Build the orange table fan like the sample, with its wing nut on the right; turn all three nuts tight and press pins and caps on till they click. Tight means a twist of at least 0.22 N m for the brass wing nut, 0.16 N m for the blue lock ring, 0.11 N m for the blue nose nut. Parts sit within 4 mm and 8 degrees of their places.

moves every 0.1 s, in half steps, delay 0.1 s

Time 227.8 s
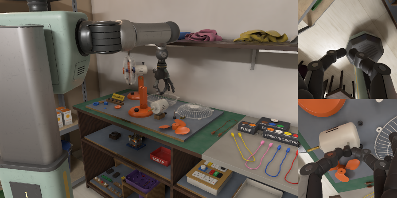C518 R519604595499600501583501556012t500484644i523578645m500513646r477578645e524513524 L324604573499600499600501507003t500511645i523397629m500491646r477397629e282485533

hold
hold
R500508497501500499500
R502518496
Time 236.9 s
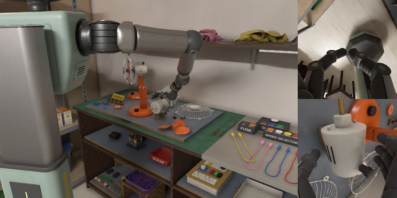C518 R517623588450576541442435549100t500440645i523558647m500558647r477558647e544523494 L324604573499600499600501506003t500511645i523397629m500491646r477397629e282485533

R491508502501500499500
hold
R499500499
Rt500502500r500499500
Rt500505500i500496500m500496500r500495500
Rt500508500i500492500m500493500r500492500
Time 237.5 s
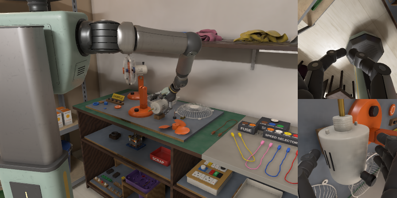C518 R516624589451576542441435549099t500441645i523558647m500558647r477558647e543524495 L324604573499600499600501507003t500511645i523397629m500491646r477397629e282485533

Rt500511500i500489500m500489500r500489500
Ri500489500m500489500r500488500
Rt500507500i500489500m500489500r500488500
Rt500505500i500489500m500489500r500489500
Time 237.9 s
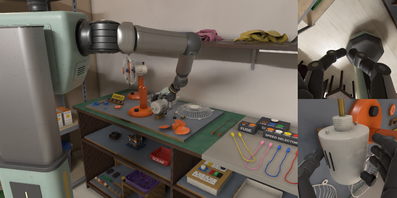C518 R516624589451576542441435549081t500450645i523548647m500549647r477548647e543524495 L324604573499600499600501507003t500511645i523397629m500491646r477397629e282485533

Rt500505500i500496500m500496500r500495500
Rt500499500i500500499m500495500r500496500
Rt500505500i500496500r500496500
Rt500523497i500486498m500487498r500487498
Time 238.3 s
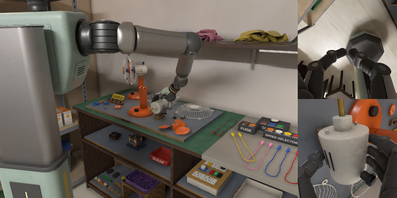C518 R516624589451576542441435549071t500452645i523542647m500541647r477540647e543524495 L324604573499600499600501507003t500511645i523397629m500491646r477397629e282485533

Rt500541490i500477496m500478496r500478496
Rt500546486i500475495m500476495r500475495
Rt500547484i500472494m500473494r500472494
Rm500472494
Rt500546485
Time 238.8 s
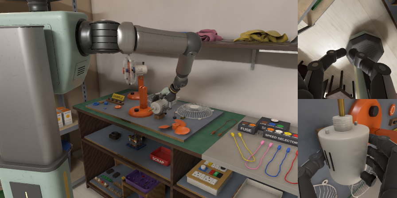C518 R516624589450576542441435549066t500455645i523540646m500539647r477538646e543524495 L324604573499600499600501507003t500511645i523397629m500491646r477397629e282485533

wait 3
R500496497
hold
hold
R500480497
R500462497
R500434500
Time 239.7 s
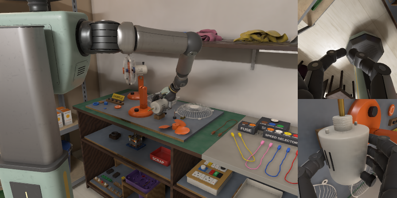C518 R516623589450576542441435549066t500455645i523540646m500539647r477538646e544524494 L324604573499600499600501507003t500511645i523397629m500491646r477397629e282485533

R496412501
R484402512
R469402526e498460510
R454404539
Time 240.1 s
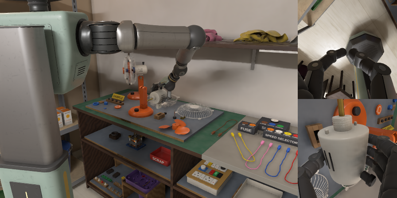C518 R513603591451576542441435549066t500454644i523539646m500538647r477537647e546515491 L324604573499600499600501507003t500511645i523397629m500491646r477397629e282485533

R446402547
R443404547
R443402550
R444420554i500474494m500475494r500475494
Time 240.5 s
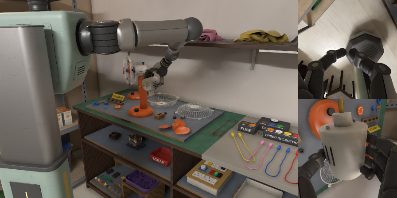C518 R501584602451577541441436549065t500454644i523538647m500537647r477536647e542508498 L324604573499600499600501506003t500511645i523397629m500491646r477397629e282485533

R445440564t500545487i500476495m500476495e462474568
R453466562499498501500t500543488m500477495r500477495e456480570
R465484551i500477495e459492559
R482496525t500542488e476500533
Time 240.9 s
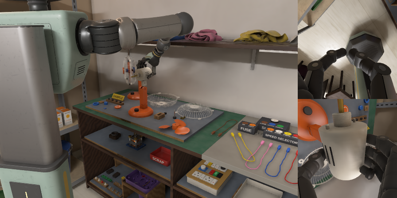C518 R492576616450577540441436549065t500454645i523538647m500537647r477536647e535504511 L324604573499600499600501506003t500511645i523397629m500491646r477397629e282485533

R494492505m500478495
hold
hold
hold
